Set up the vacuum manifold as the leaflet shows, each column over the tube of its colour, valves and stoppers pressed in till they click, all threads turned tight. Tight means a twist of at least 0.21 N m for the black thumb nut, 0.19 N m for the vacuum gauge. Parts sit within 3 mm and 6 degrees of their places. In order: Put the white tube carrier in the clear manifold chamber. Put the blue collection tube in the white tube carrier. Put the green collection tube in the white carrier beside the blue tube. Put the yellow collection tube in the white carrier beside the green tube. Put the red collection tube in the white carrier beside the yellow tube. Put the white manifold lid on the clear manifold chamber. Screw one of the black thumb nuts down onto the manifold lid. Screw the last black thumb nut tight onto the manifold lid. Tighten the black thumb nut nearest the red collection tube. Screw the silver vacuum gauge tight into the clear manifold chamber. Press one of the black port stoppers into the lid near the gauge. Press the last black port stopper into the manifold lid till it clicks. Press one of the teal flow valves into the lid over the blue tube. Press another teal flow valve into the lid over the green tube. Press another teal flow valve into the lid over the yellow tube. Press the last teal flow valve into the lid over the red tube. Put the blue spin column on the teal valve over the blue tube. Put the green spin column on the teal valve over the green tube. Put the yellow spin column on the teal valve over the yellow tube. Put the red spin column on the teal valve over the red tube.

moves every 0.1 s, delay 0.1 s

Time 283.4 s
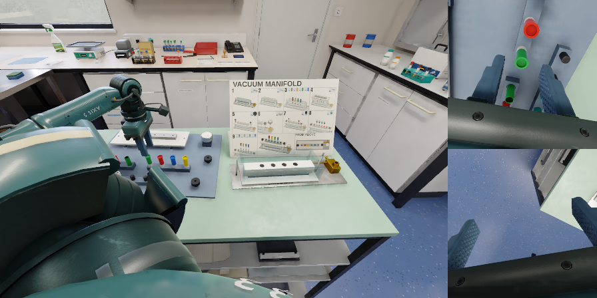C539 R589522268499600500432500573110e590480194 L427605372500600500498500400042e395558303 E547540

L437505504500501501500e495501487
L438505503500501501500e497500492
L442504503500501501500e498497496
L456509503e499496499
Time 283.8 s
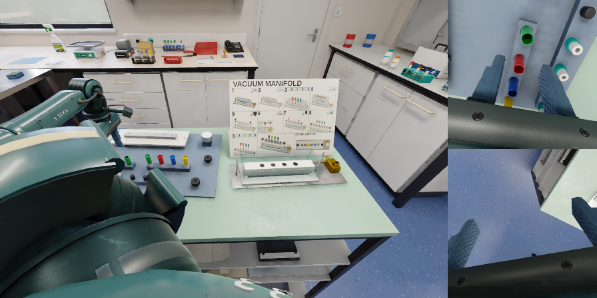C539 R589522268499600500432500573110e590480194 L399607373500600499496499400042e394559299 E547540

L476519503500501501500e501501501
L491524502e502505501
L499522502e502506500
L500515501
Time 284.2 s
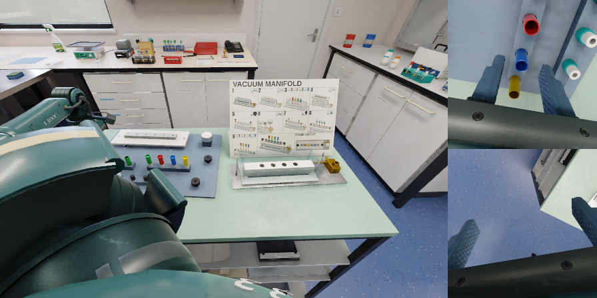C539 R589522268499600500432500573110e590480194 L390614374500600499495499400042e394559299 E547540

L500507500
hold
hold
hold
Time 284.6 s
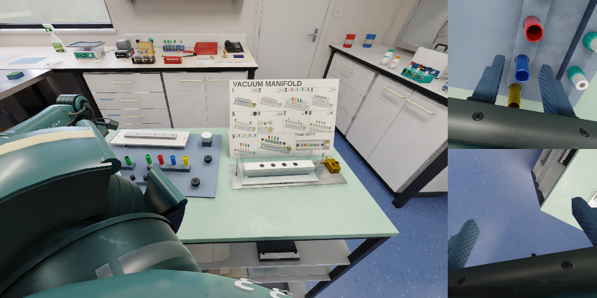C539 R589522268499600500432500573110e590480194 L390618374499600499495499400042e394560299 E547540

L500500500500500500460
L500500500500500500460
L500500500500500500460
hold
hold
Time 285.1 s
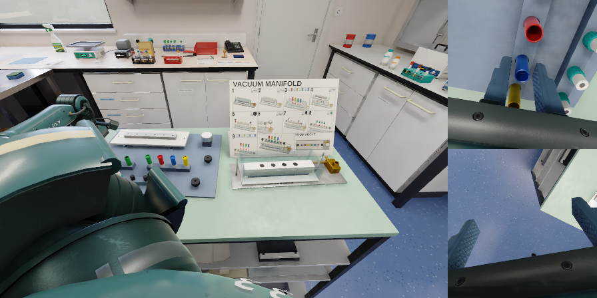C539 R589522268499600500432500573110e590480194 L390618374499600499495499400022e394560299 E547540

hold
hold
hold
L500494500
L500484500
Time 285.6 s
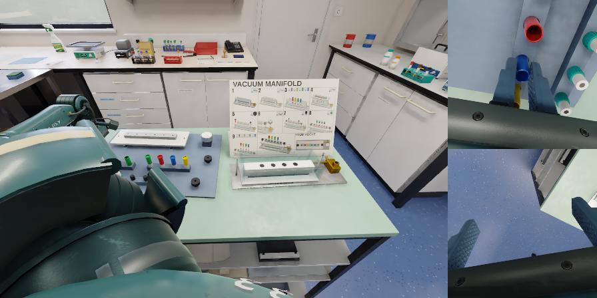C539 R589522268499600500432500573110e590480194 L390618374499600499495499400015e394560299 E547540

L506471500
L517459499500499500500e498492499
L532461499e500496502
L547473498500499500500e499490503
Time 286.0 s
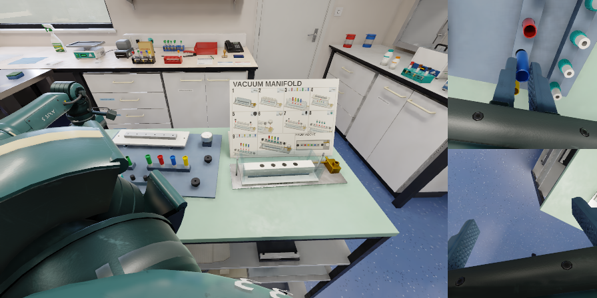C539 R589522268499600500432500573110e590480194 L393606374499600500495500400015e393557299 E547540

L558485498
L563492497499499499500
L564495497499498499500
L564495497e509496522
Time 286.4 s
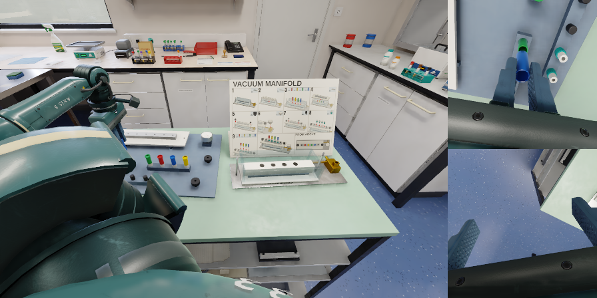C539 R589522268499600500432500573110e590480194 L417598373499600500497500400015e394554302 E547540

L563495498500499500500e512496526
L563495498e515491530
L562495497500499499500e517488531
L563495497500498499500e522488534
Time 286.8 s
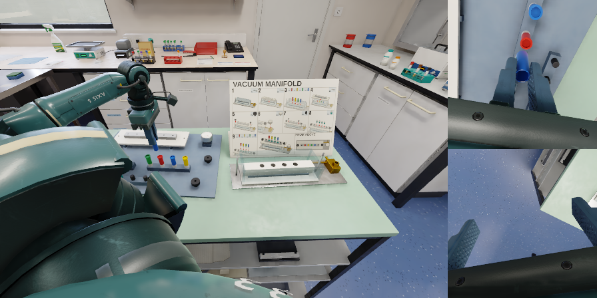C539 R589522268499600500432500573110e590480194 L445596372499600500498500400015e399551314 E547540

L564495498
L562495498500499499500
L562495497
L563495497500499500500
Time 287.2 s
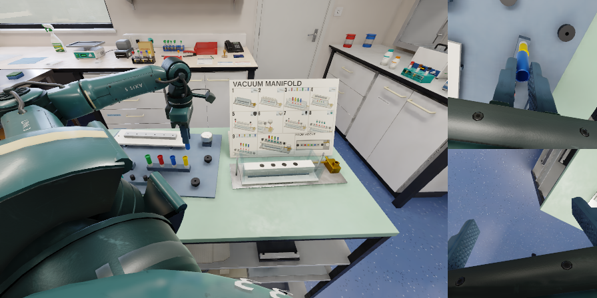C539 R589522268499600500432500573110e590480194 L473594370499600500501500400015e411544329 E547540

L563495498500498500500
L562496498
L563497497500499499500e553483524
L563499498e554484519
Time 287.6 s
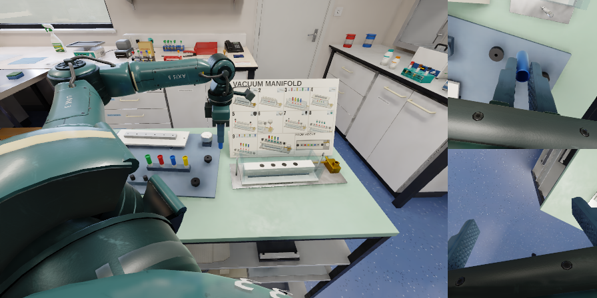C539 R589522268499600500432500573110e590480194 L505592369499600499503499400015e437534346 E547540

L564502498501499499500e557488515
L563506498
L563508498500499500500
L562508498500498499500
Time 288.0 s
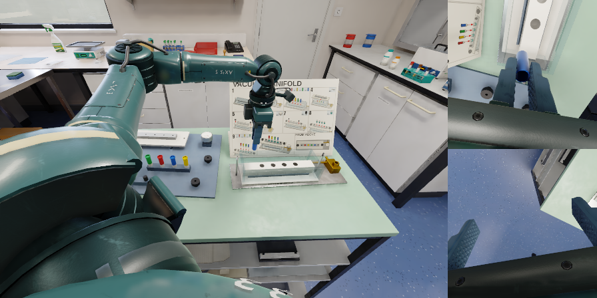C539 R589522268499600500432500573110e590480194 L529593368499600499504499400015e457531351 E547540

L559510498
L556514498501499499500
L544518499
L528520500
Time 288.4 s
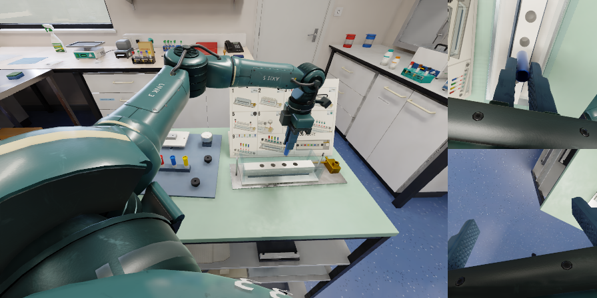C539 R589522268499600500432500573110e590480194 L559599366499600499507499400015e488535348 E547540

L512515501
L503507501
hold
hold
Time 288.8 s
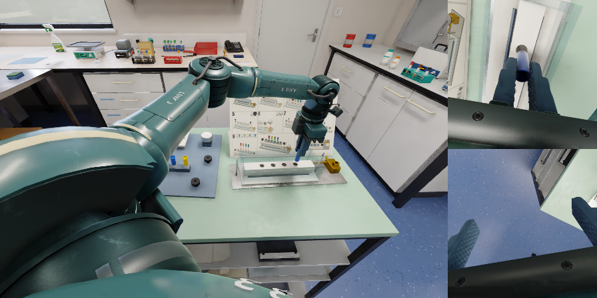C539 R589522268499600500432500573110e590480194 L564605366500600500507500400015e492537347 E547540

L500504501
L500508502
L500510501
L500510500
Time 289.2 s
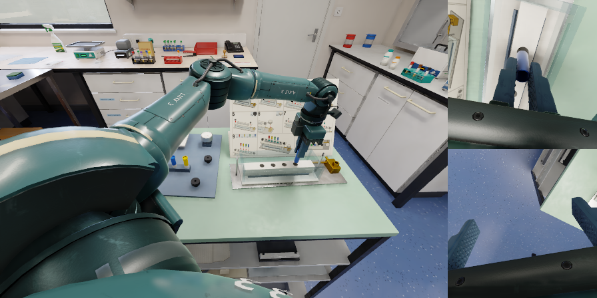C539 R589522268499600500432500573110e590480194 L564607366500600499507499400015e492538347 E547540

L500510500500499500500
L500510500
L500512500500500500500
L499514500
